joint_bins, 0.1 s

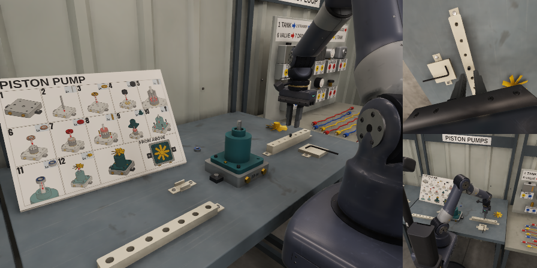R joints 40 39 86 0 55 48, 416 -297 80, 0 0 -100, 100 3 0, 20. Torso joints 524. Base. Camera -19 519 352, 70 -62 -34, -66 -75 1

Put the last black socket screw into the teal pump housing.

128 129 129 128 126 128 46 128 128 128 128
